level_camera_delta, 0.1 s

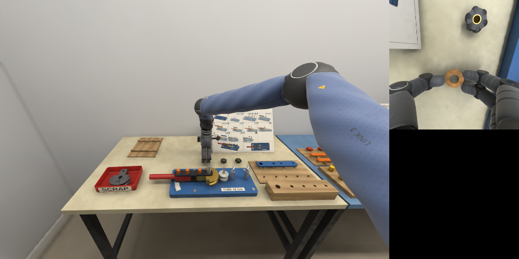R 64 569 737, 0 100 0, 2 0 -100, 32, tips 0 -29 158, 15 26 160, -15 26 160. Base. Camera 584, 0 45 89, 100 0 0

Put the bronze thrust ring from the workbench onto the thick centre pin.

R500451479500500500485t500504499i500497499m500496499 B500500500
